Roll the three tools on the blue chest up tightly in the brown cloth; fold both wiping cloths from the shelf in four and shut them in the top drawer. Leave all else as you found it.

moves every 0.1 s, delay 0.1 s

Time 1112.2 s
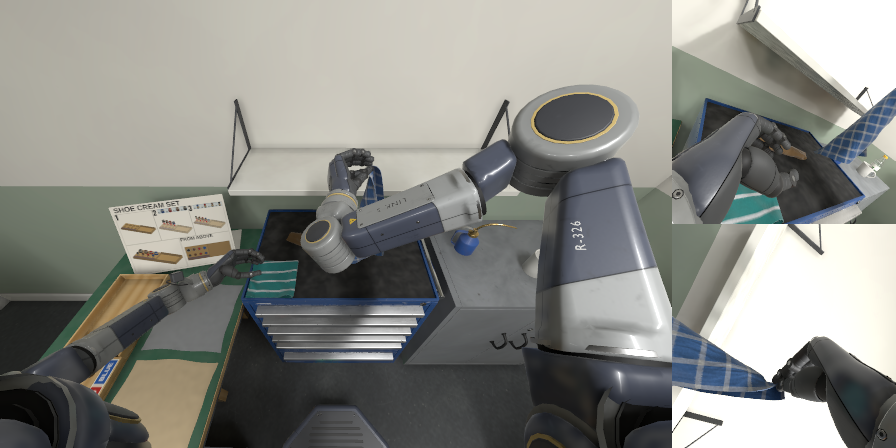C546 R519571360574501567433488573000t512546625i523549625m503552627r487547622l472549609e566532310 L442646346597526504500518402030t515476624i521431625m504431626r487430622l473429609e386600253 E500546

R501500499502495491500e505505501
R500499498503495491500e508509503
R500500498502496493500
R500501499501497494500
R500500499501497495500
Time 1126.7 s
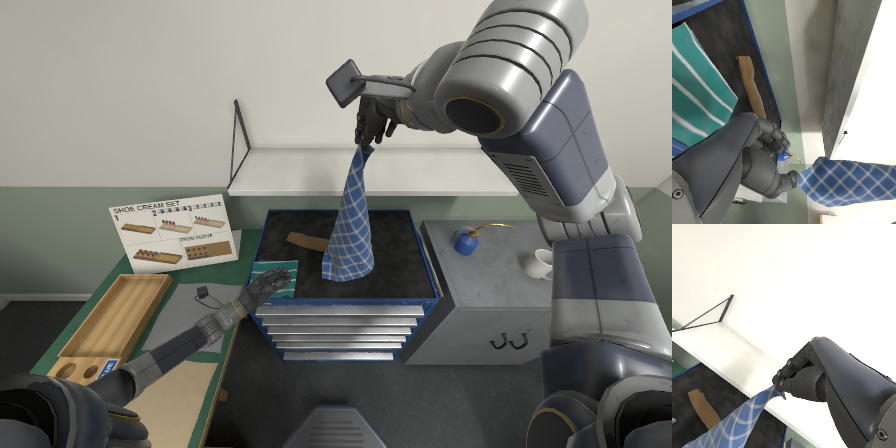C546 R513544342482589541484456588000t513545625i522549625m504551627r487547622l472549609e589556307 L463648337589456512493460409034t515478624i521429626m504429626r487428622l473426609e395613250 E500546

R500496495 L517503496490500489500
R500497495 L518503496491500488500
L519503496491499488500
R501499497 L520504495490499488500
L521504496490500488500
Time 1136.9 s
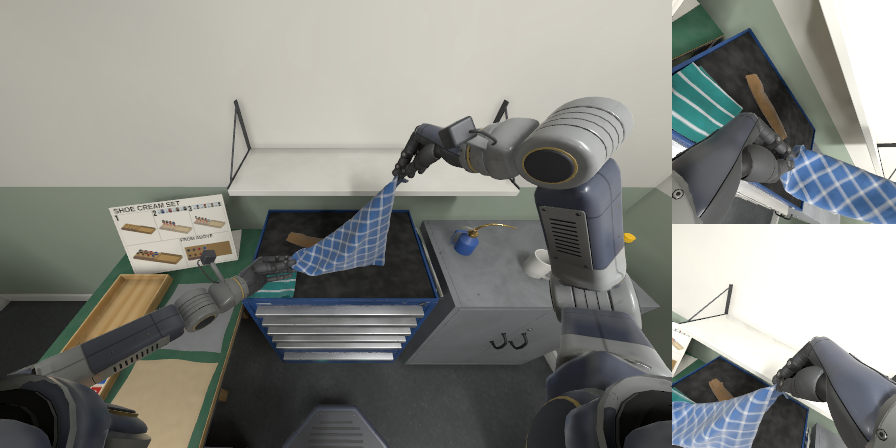C546 R534563344461588529486464592000t513545625i522549625m504551627r487547622l472549609e605589290 L469629340596509527528451417000t515459625i523451625m504453625r487453622l473451610e380590248 E500546

R513515502498499503500 L494487503504502514500
R513516502499499503500 L494486503504502514500
R514518501498499503500 L494484503505502514500
R514519501498499504500 L494483503505501514500
R514519502498499504500 L495483503505501514500
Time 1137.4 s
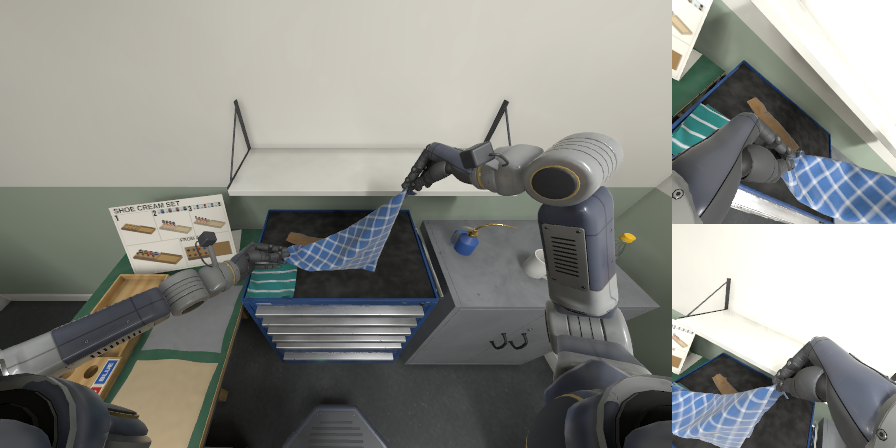C546 R541573346455586525487466593000t513545625i522549625m504551627r487547622l472549609e604602280 L465622342591533526537468413000t515459625i523451625m504453625r487453622l473451610e377581250 E500546

R513520503498499503500 L496482503505502514500
R513521503498499503500e497518482 L496481503506502515500e497474512
R513521502498499503500 L496481503506502515500e498473512
R512521502498499503500 L497481503505502514500
R511521502499499504500 L497481503505502514500
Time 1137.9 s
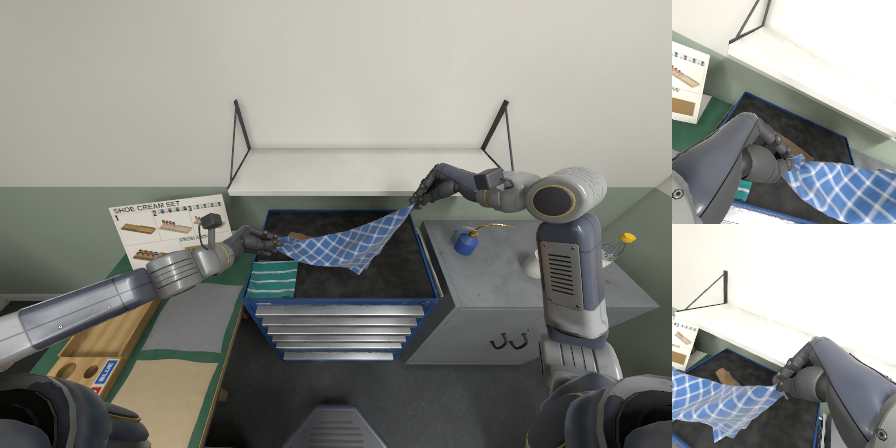C546 R548585348449584520487469594000t513545625i522549625m504551627r487547622l472549609e602612271 L462613345579555527540488409000t515459625i523451625m504453625r487453622l473451610e375567256 E500546

R509522501499499503500 L498481503506502514500
R507521501498499503500 L499481503505502515500
R505521501498498503500 L500481503505503515500
R504521501498498503500 L501482503505503515500e507466513
R502518501498499503500 L501484502504502513500e509469512
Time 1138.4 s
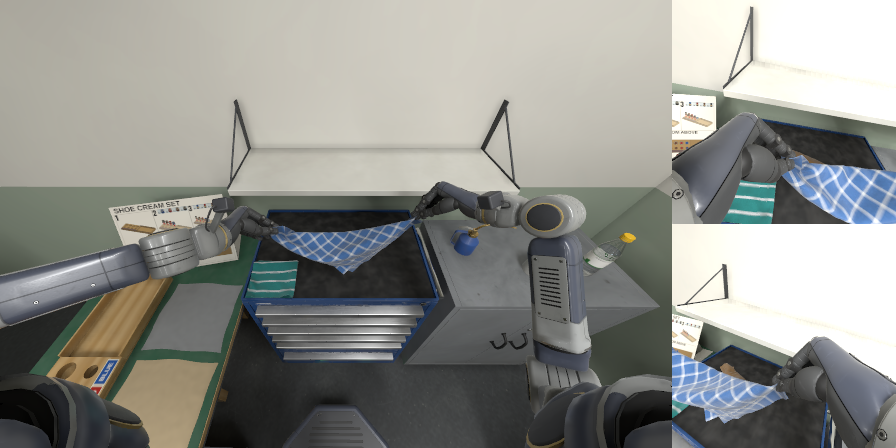C546 R552597349444581516486471595000t512545625i522549625m504551627r487547622l472549609e596620264 L461603347562572530536508407000t515459625i523451625m504453625r487453622l473451610e378550262 E500546

R501510500499500502500 L502490500503501507500
L501497499501501502500
hold
hold
hold
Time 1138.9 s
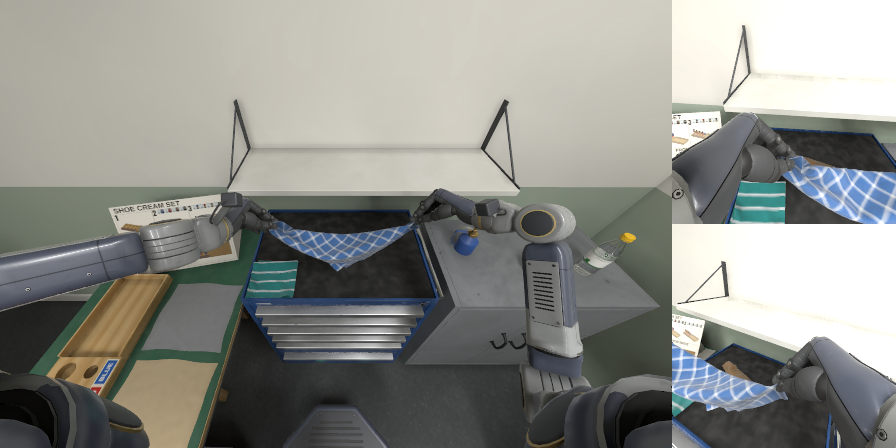C546 R552600350442580515486472595000t512545625i522549625m504551627r487547622l472549609e595621262 L461601348558576531534512407000t515459625i523451625m504453625r487453622l473451610e379545264 E500546

hold
hold
hold
hold
hold
hold
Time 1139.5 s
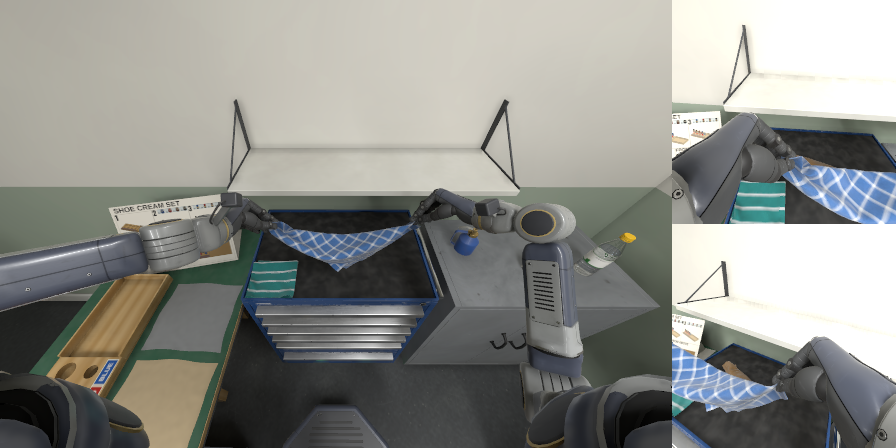C546 R552600350442580515486472595000t512545625i522549625m504551627r487547622l472549609e595621262 L461601348558576531534512407000t515459625i523451625m504453625r487453622l473451610e379545264 E500546

hold
hold
hold
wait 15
Le500503501
Le495516498
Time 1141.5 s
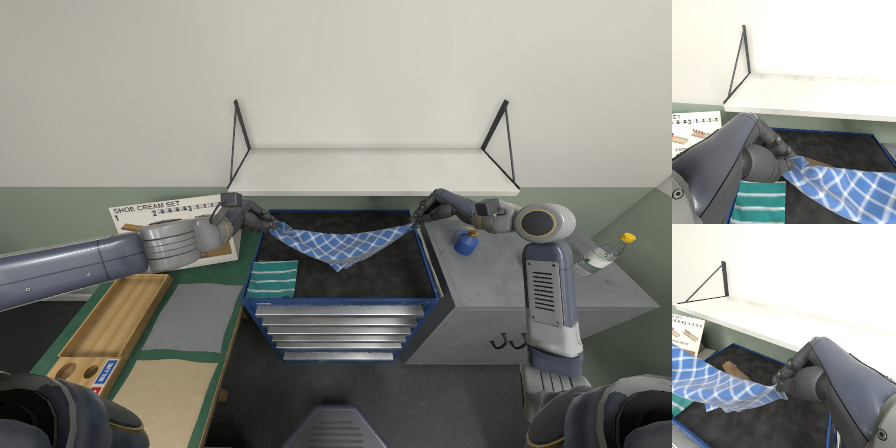C546 R552599350442580515486472595000t512545625i522549625m504551627r487547622l472549609e595621263 L461601348558576531534512407000t515459625i523451625m504453625r487453622l473451610e379546264 E500546

Le495527498
Le496531498
Le496532497
Le499534498
R500501499 L500498499501500502500e501531500
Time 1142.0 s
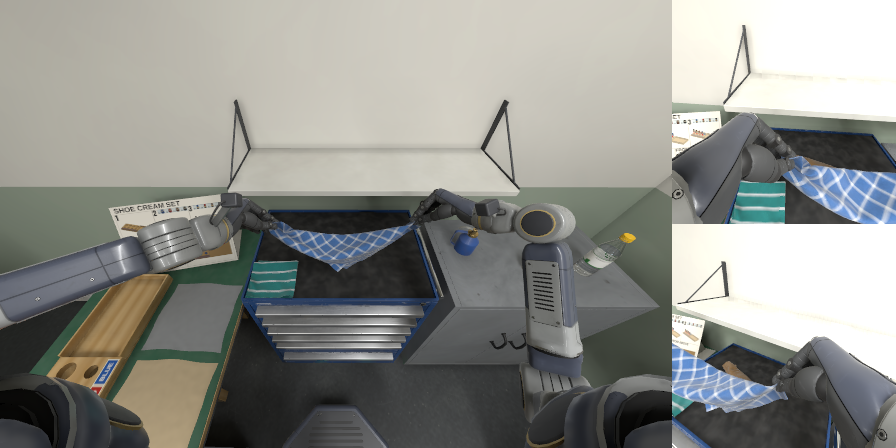C546 R552600350442580515486472595000t512545625i522549625m504551627r487547622l472549609e595622262 L461602348558576531534512407000t515459625i523451625m504453625r487453622l473451610e377563262 E500546

R500510499499499502500 L502492500502501507500e501507507
R500518500498499503500 L505485501504503512500
R499521500498499503500 L507481503504503514500
R498521500499499503500 L508481503504503514500e507480520
R498521500499499503500 L509481502505503514500e509481520
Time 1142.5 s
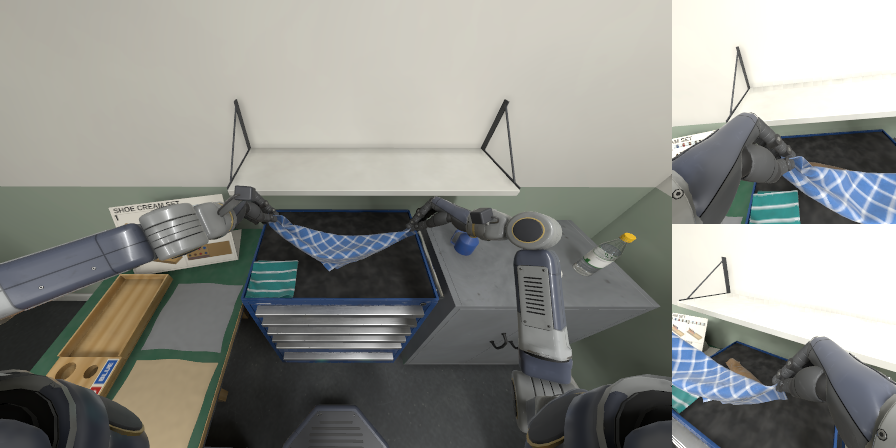C546 R551609350438578512486474595000t512545625i522549625m504551627r487547622l472549609e590626259 L463594349542584534526524407000t515459625i523451625m504453625r487453622l473451610e379558269 E500546

R497521500498499503500 L509482501505503514500e510477519
R496520500498499503500 L509482501504503513500e510482518
R495519500498499503500 L509482502503503513500e512491520
R495518500499499503500 L509484502503503513500e513496521
R495518499499499503500 L509486502503502513500e514498522
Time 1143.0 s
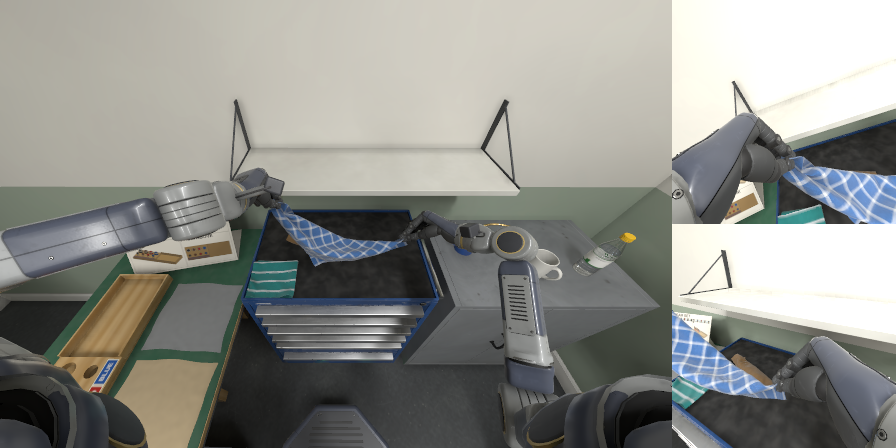C546 R548620351433574508485476596000t512545625i522549625m504551627r487547622l472549609e584629255 L467585351522590538513536408000t515459625i523451625m504453625r487453622l473451610e385550279 E500546

R496516499498499503500 L509486502502501512500e514498522
R496514499498499503500 L509487502502501511500e515499521
R495513499499499503500 L508489502501501511500e516499520
R494512499499499503500 L508490501500500511500e516499520
R494511499498499502500 L507491501500500510500e517494517
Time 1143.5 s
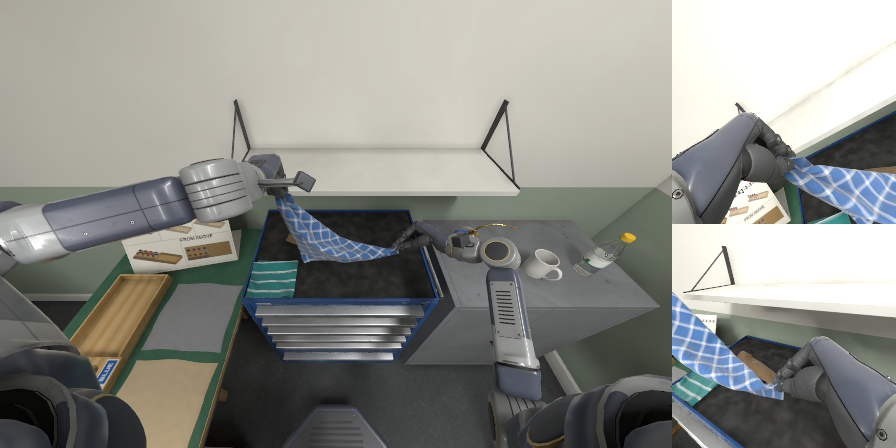C546 R545628351429570505485478596000t512545625i522549625m504551627r487547622l472549609e581631253 L471578353502592540503540408000t515459625i523451625m504453625r487453622l473451610e394549291 E500546

R494510499498499502500 L507492501500499509500e516488514
R494509499499499502500 L507492501500499509500e517491514
R493508499499499502500 L507493501499499508500e516494513
R492508499499500503500 L506494501498499507500e515496512
R492507499499500503500 L506493501498499506500e514497511
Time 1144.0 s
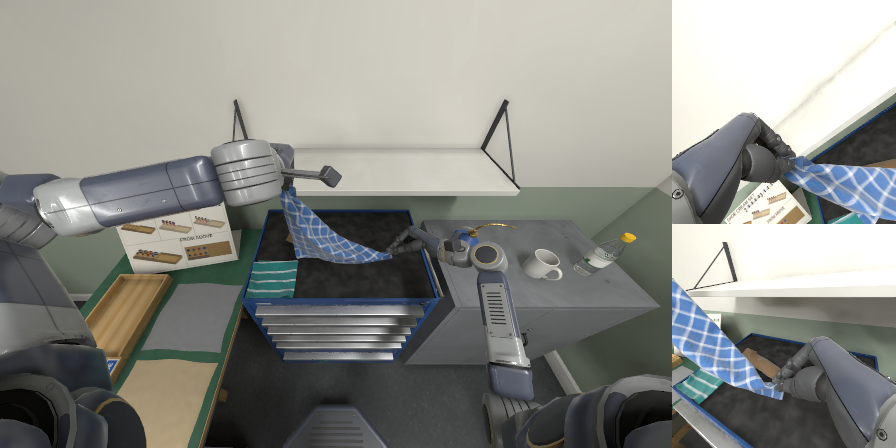C546 R541633351426567502484480597000t512545625i522549625m504551627r487547622l472549609e578632252 L474575354487592538498538408000t515459625i523451625m504453625r487453622l473451610e402545298 E500546

R492506499499499502500 L505494501498498505500e515496510
R493506499499499501500 L505495501498498505500
R493505499499499502500 L505496500498498505500
R493504499 L505495500498498504500
R493504498499500501500 L505496500497498503500
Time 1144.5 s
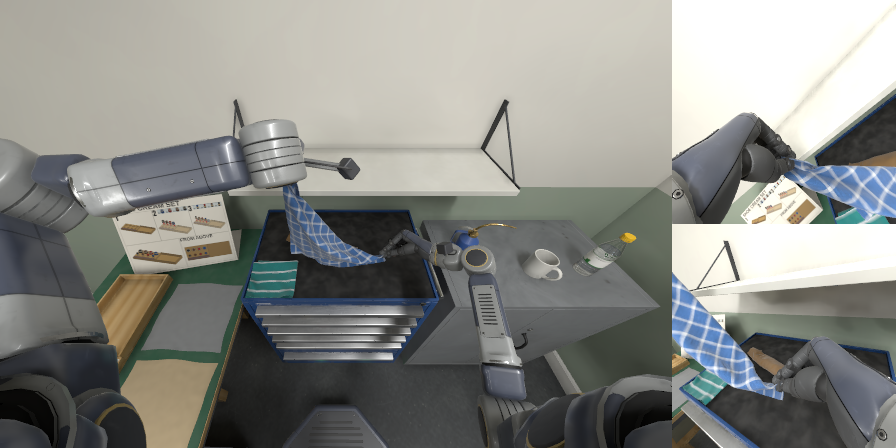C546 R537637351424565499483482597000t512545625i522549625m504551627r487547622l472549609e577633252 L477572355477591533499534406000t515459625i523451625m504453625r487453622l473451610e410541302 E500546

R494503498499500502500 L504497500497498503500
R497501499
R499500499 L500499499
hold
hold
L500499498
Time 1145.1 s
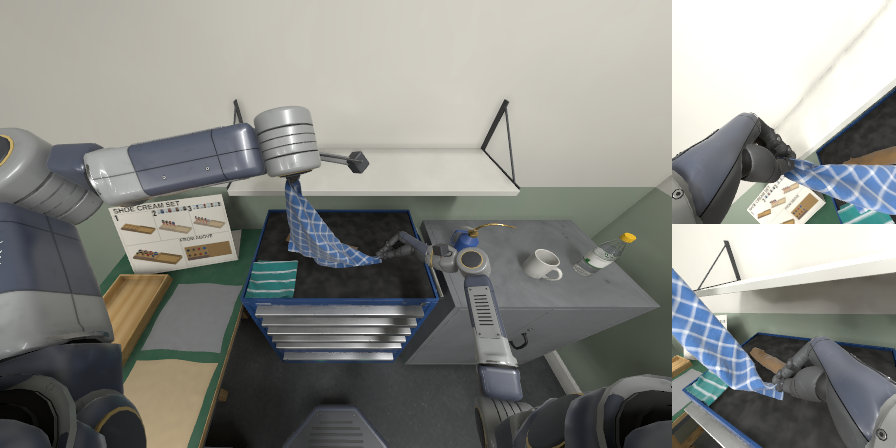C546 R536638351423563498483482597000t512545625i522549625m504551627r487547622l472549609e576633252 L478571356474592530499531405000t515459625i523451625m504453625r487453622l473451610e413540304 E500546

hold
hold
hold
hold
hold
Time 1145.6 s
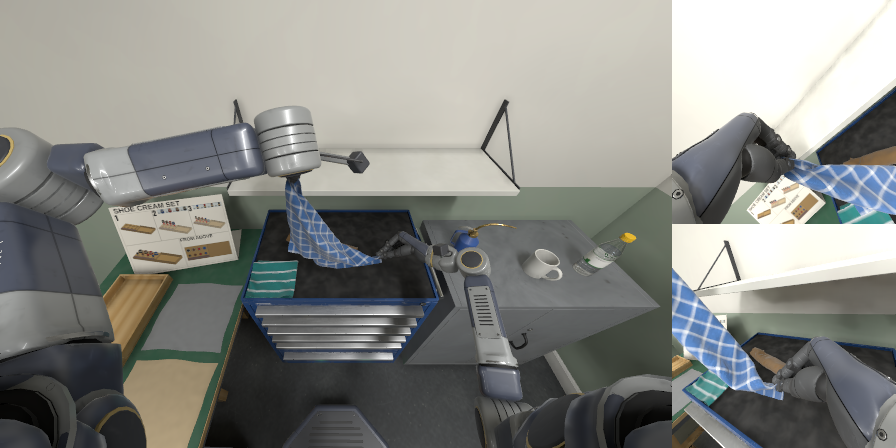C546 R536638351423563498483482597000t512545625i522549625m504551627r487547622l472549609e576633252 L478571355474592530499531405000t515459625i523451625m504453625r487453622l473451610e413540304 E500546

hold
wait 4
Rt503508497i499498499m500498497r500505500l499505501
Rt503491500i500510501m500512500r500513501l498515501
Rt502478501i499520501m501518499r499522501l500522500
Rt503480499i499521500m501515499r500517500l500517500
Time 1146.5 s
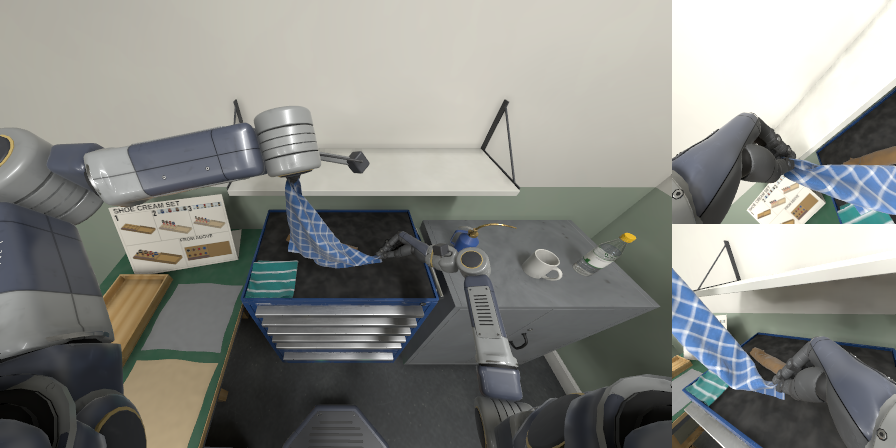C546 R536638351423563498483482597000t513542625i522553626m503557627r487555622l471558610e576633252 L478571355474592530499531405000t515459625i523451625m504453625r487453622l473451610e413540304 E500546

Rt501483498i499518499m501511498r501508499
Rt501493499i499507499m500505499r501506499l501505499
Rt500497500i500502500
hold
R502500498l500501500
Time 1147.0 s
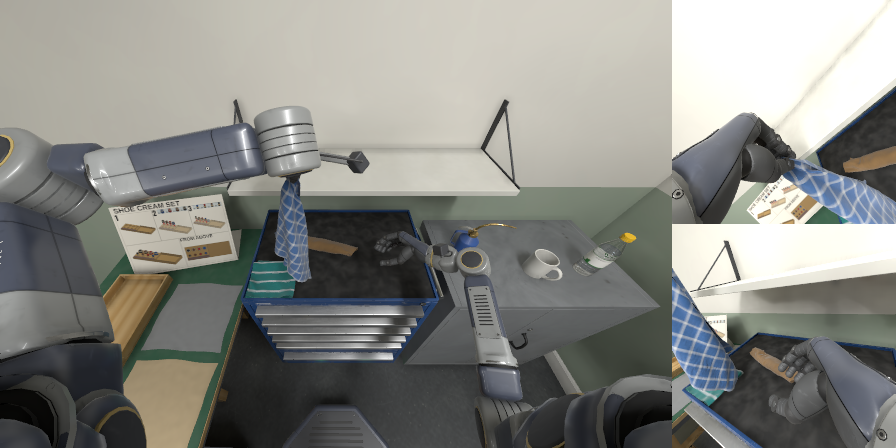C546 R536638351422563498483482597035t515522624i521572625m504571625r488571622l473574609e576633252 L478571355474592530499531405000t515459625i523451625m504453625r487453622l473451610e413540304 E500546

R504500498
R508501497
R513502496
R516503496499499503500
R517504496499498507500
